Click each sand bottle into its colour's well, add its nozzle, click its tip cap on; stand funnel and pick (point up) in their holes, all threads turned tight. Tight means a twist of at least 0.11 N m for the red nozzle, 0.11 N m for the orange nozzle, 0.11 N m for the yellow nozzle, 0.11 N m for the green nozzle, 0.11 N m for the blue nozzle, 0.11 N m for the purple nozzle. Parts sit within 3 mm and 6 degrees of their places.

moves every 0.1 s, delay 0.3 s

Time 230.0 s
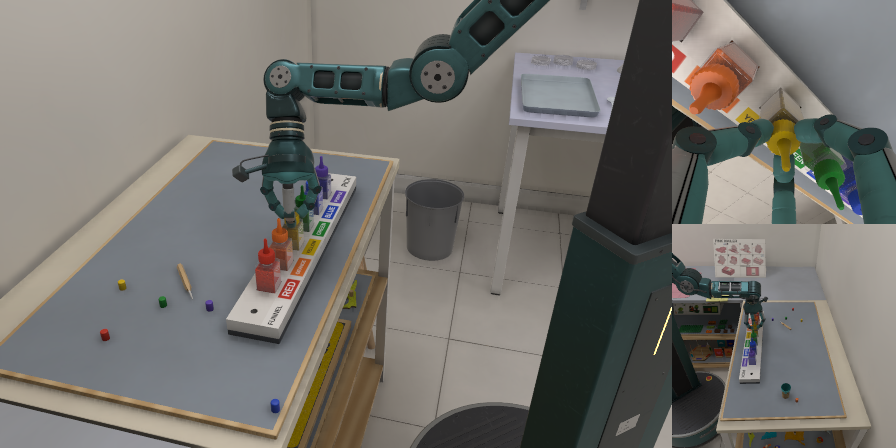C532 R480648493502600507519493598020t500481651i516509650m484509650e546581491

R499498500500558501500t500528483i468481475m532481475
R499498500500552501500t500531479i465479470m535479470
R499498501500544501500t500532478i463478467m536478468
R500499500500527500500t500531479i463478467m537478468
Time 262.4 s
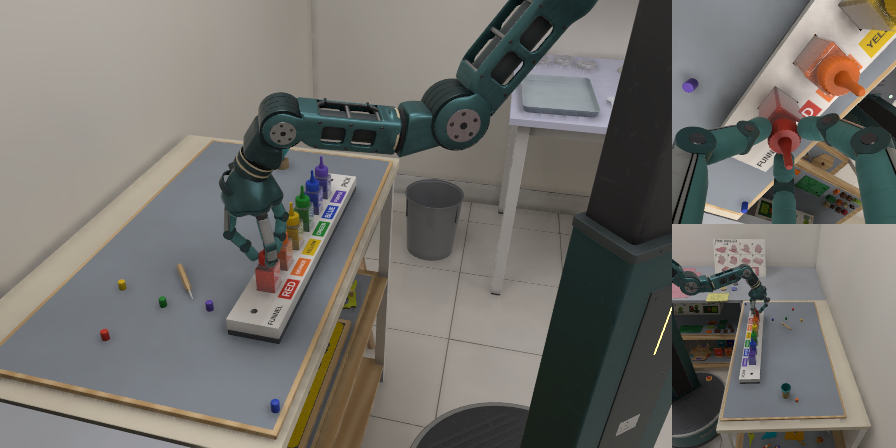C532 R471647461513599497597487478023t500480652i517510651m483510652e546589470

R501499500500557500500t500528483i468481475m533481474
R501499500500557500500t500529481i466480473m534480472
R501499500500556500500t500529482
R501499500500556500500
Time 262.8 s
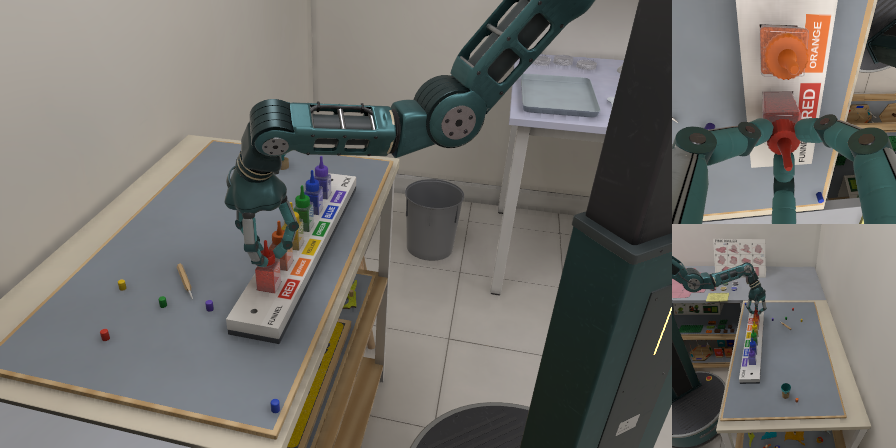C532 R471647461507599489557487419021t500481651i516509651m484509651e541585467

R501499500500557499500t500530481i465480471m535479470
R501499500500557499500
R501499499500556500500
R501498499500556500500
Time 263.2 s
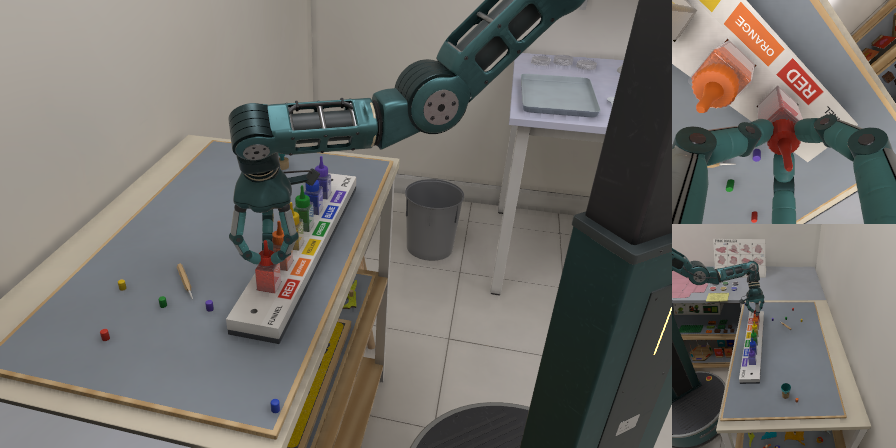C532 R471648461497599487481487403021t500481651i516509651m484509651e532577466

R501498499500557500500
R500499499500557500500
R500498499500556500500
R500498499499556500500
